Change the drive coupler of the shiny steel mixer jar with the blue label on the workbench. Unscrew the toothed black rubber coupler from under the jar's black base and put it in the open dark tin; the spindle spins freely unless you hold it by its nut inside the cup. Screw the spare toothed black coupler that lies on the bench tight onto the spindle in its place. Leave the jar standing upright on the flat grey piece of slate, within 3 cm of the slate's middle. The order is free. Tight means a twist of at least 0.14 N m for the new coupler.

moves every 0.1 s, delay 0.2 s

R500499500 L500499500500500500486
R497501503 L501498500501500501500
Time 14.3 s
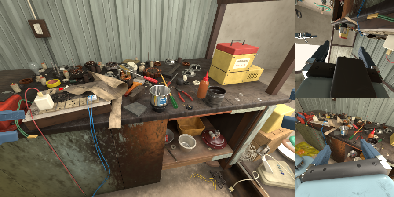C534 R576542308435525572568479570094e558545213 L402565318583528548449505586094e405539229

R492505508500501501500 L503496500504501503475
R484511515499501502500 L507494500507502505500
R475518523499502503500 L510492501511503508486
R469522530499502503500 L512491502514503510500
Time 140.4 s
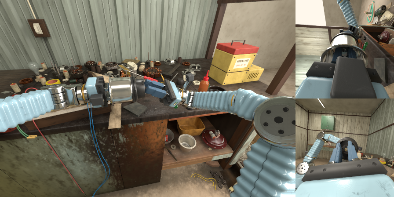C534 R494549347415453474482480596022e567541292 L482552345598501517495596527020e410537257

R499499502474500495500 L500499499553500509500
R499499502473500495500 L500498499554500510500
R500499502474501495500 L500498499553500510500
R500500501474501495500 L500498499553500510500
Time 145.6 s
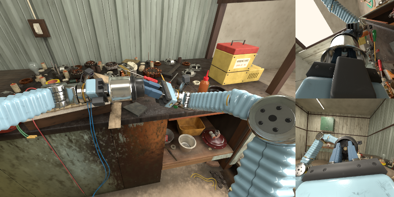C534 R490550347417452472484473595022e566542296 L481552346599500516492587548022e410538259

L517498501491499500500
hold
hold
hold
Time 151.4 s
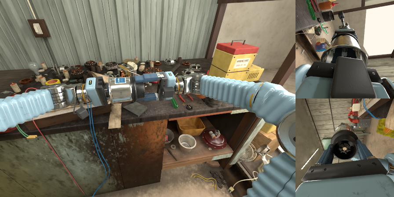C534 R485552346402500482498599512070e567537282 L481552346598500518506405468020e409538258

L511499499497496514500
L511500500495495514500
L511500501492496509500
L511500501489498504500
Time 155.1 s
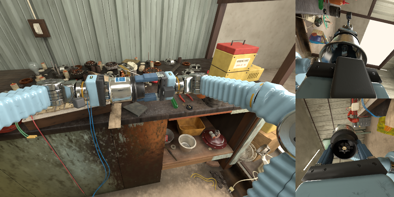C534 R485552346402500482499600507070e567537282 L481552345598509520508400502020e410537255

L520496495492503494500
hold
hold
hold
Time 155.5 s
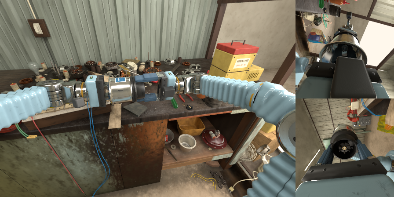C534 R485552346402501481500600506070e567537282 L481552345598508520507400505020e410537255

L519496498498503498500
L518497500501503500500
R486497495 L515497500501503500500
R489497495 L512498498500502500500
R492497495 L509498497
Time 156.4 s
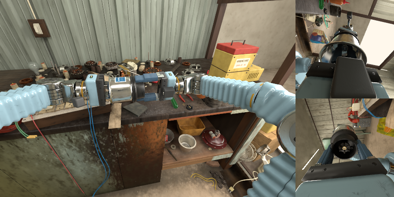C534 R485552346402500482498599511079e567537281 L481552345598510519510400502020e410537256

R501499499
R507499500
R514499501 L501498499498500499500
R520499503 L500498499486500497500
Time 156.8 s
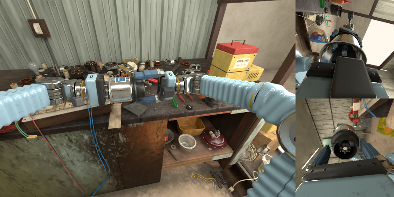C534 R485552346402500481497599512094e567537281 L481552345598510518509400503020e410537256

R523498504502501500460 L500498499473500495500
R517498504507507503460 L500497499466500493500
R508497503513513505460 L500497499465500493500
R503497503516516507460 L500497499464500493500
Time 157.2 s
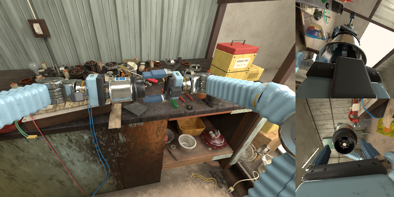C534 R492552347402500482497599513092e568537281 L481552345598510516506403522020e410537257

R501497503517516508460 L500498499464500493500
R501497503517517510473 L500498500464500493500
R502496502517516510500 L499497499464500493500
R502496501516516511500 L500497499464500493500
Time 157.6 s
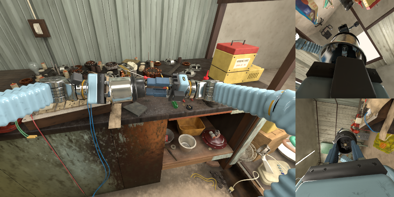C534 R495551349401490504492593537027e569535270 L481552345599507511497431573020e409538260

R502496501515514511500 L500498499467500493500
R501497500510509508500 L500498500479500496500
R500498500
L500498499
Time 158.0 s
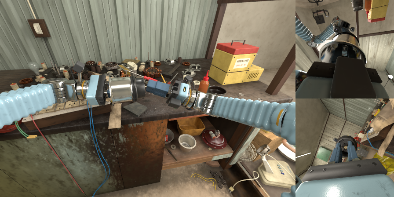C534 R495550350405474520489582556022e569535266 L481552345600503509493469595020e409539262

L500499498500500500500
L500498499
hold
L500498499
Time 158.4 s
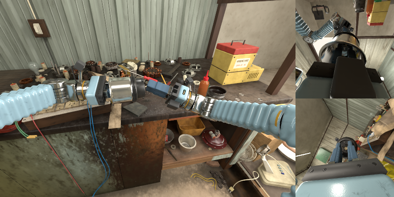C534 R495550350407471522489580560022e569535267 L481552345600503509492477597020e409539262

hold
R498498498
R493498497
R490498497 L500498499500501500500
R490499497
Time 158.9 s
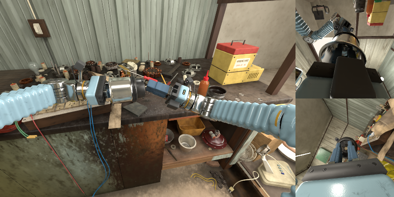C534 R495550350407471522489580559022e569535267 L481552345600503509492477597020e409539262

R492499498
R493498498 L500498499502500499500
R494498498 L501498499503500500500
R494499497 L503498499503500500500
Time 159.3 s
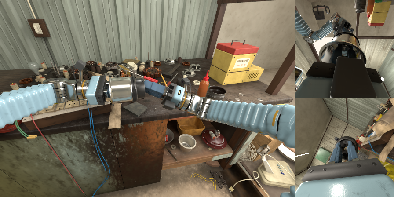C534 R491550349407471521489580559022e569535267 L481552345600503508493476597020e409539262

R493498497 L506498500
R491498496 L509498500502499500500
R489498496 L511498500503499500500
R487498494 L513498499503499500500
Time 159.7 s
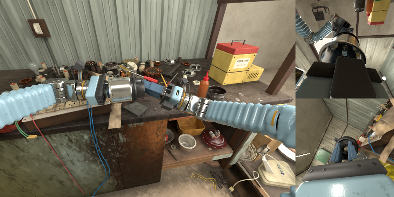C534 R490550350407470522489580559022e569535267 L481552345600503508493474596020e409539262

R485498494 L515498500503499500500
R483498493 L518497500503499500500
R482498492
L518497499
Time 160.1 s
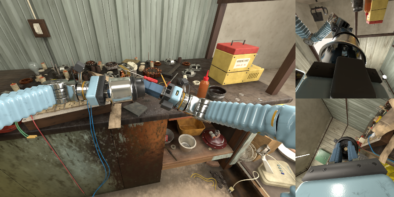C534 R490550350408470524489580560022e569535267 L481552346599502511490471595020e409539261

hold
hold
R482496490523496502500 L518497499477501496500
R482495488545496505500 L518497500453501491500
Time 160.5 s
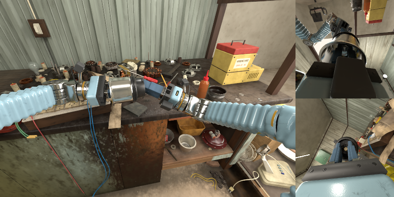C534 R490550350408469525489580560022e569535267 L481552346599502512490469595020e409539261

R482495487556497508500 L518498501440501488500
R482494485559497509500 L518498501436501487500
R482495485559497509500e493515550 L520499499435502488500
R483496485556497508500 L520499498435502489500
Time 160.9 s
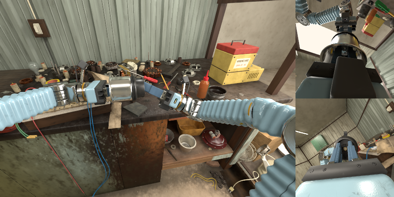C534 R490550349412452498485523596022e567538285 L481551346599496513490541591023e409539261

R483497487537497505500 L521499498435503489500
R483497490517497501500 L520498497439503489500
L520498497461503493500
L520496497484502498500
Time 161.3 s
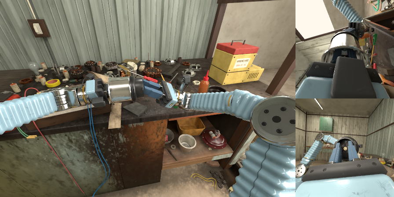C535 R490550347416452473485473595024e566542295 L481552347598492518503596526023e409538260

L520496497496502500500
hold
hold
hold
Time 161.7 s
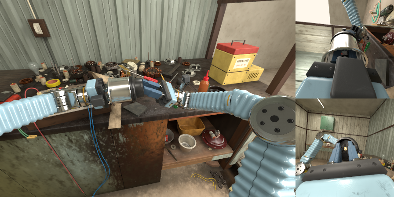C534 R490549347417453472485471594024e566542296 L481552347598493519505599512022e410538259

L520496497489503498500
R485497492 L519497497480503496500
R489497493 L515496496484502497500
R494498494 L511496496
R499498496 L506496496
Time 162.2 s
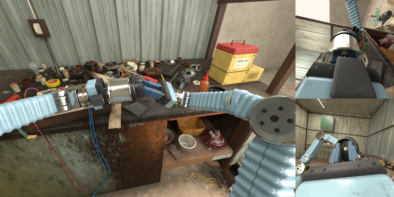C535 R490549347416453472485471594024e566542296 L481553347598492519509599495022e410538258

R504499498 L502497496
R510499500 L500497497
R514499502499500498500 L500497498503501501500
R512499502491501495500 L500497499519500504500
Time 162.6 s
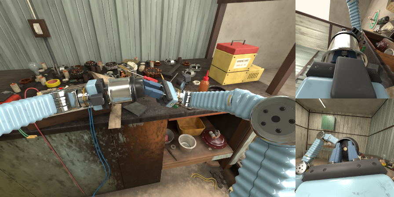C535 R491549346416454470483471594022e567542295 L481552346598493519509599492021e410537258

R507499503481501490500 L500497499537500507500
R503499502476501488500 L499497499546500509500
R500500501475500487540 L499498499548500510500
R499500500475499487540 L500498498549499510500
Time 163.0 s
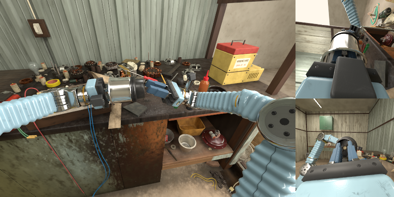C535 R496549347413457477482484597022e568541291 L481552345598494516503598518021e410538259

R499500501475499487540 L501498498549499509500
R499500501475499488540 L501497499549499509500
R499501500475498488539 L500498499548499509500
R499501499475497488500 L500498498549499509500
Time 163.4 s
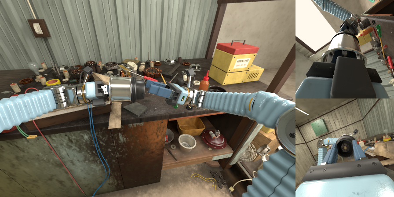C534 R495550348405469491482528594063e569537280 L481552345599498514490556582020e410538260

R499500499475496488500 L500498498549499509500
R499500499475495489500 L500498498549499509500
R499501499475495489500 L500498498548499508500
R499500499475494490500 L500498498548499508500
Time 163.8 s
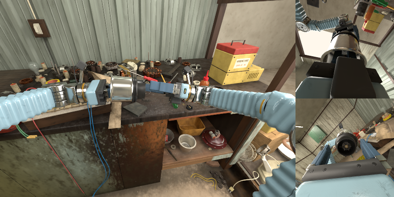C534 R495551348402481495485558580094e569536277 L481552345599501515485498599020e410538259

R499500498474494490500 L500498499549499508500
R499500498474493491500 L500498499549499508500
R499500497474493492500 L501498498549499508500
R499499497475493493500 L501498498548500508500
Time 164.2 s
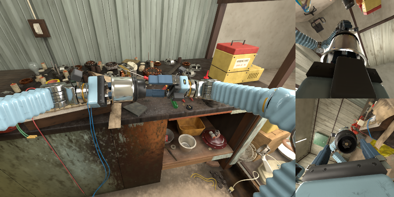C534 R495552348401493492490585552094e569536277 L481552345599501517488434574020e410537257

R499499497476493493500 L500499498546500507500
R500499498484495496500 L500499499529500504500
L500499499512500502500
hold
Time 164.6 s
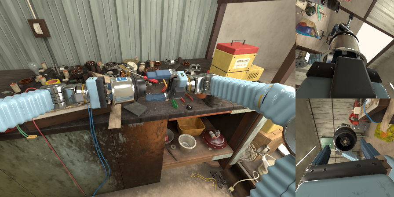C534 R494552348402500482497599514094e568537281 L481552345598500518498400509020e410537257

hold
R495499498 L499498499500504501500
R490499497 L498498499500508502500e493507517
R487499497 L498498499499509501500
